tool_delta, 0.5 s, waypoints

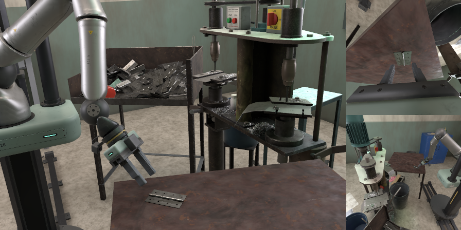R -96 447 766, 57 79 -23, 37 0 93, 47. Base. Camera 1190, -2 34 94, 100 5 0

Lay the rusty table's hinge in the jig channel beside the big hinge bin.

R504500553499500499478
